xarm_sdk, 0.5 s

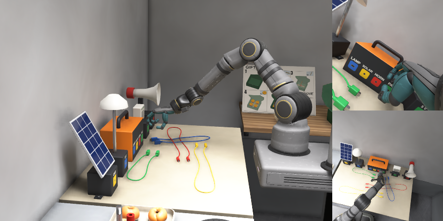R 588 -151 99, 34 23 -91, 94 -6 33, 9, tips 15 24 90, 15 55 92, 5 37 63. Base. Camera 338 1408 579, 12 -96 -25, -99 -13 1
arm.set_servo_cartesian([587.5, -151.3, 98.9, 160.1, -13.7, 91.0])
arm.set_gripper_position(98)
arm.move_thumb(14.5, 24.1, 90.3)
arm.move_index(14.6, 55.3, 91.6)
arm.move_middle(5.3, 36.6, 62.6)
base.move(0.0, 0.0, 0.0)

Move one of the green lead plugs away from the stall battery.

arm.set_servo_cartesian([564.0, -94.2, 39.9, 169.0, -19.5, 89.5])
arm.set_gripper_position(104)
arm.move_thumb(14.6, 23.8, 90.4)
arm.move_index(14.5, 55.6, 91.8)
arm.move_middle(5.3, 36.7, 62.0)
base.move(0.0, -0.1, 0.0)
